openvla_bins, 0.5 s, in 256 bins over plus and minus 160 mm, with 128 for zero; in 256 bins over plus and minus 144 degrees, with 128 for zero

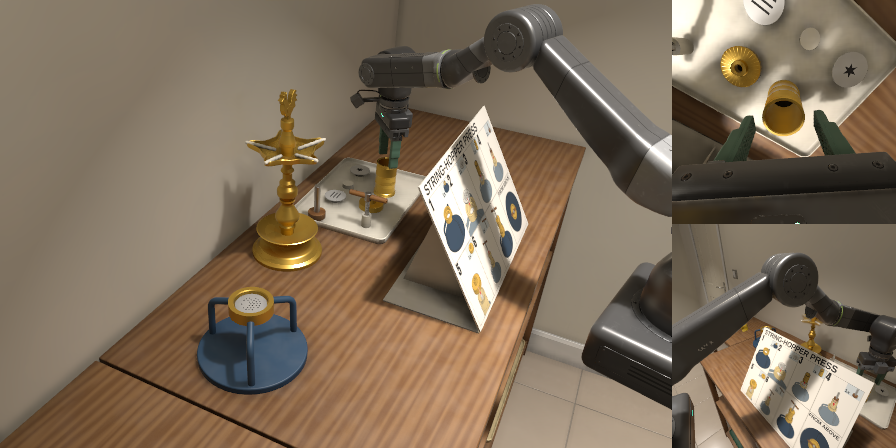R 125 -163 1505, -5 84 54, -25 -53 81, 66. Base. Camera 1596, 4 -84 -54

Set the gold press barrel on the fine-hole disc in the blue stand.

126 153 144 128 128 128 153 128 128 128
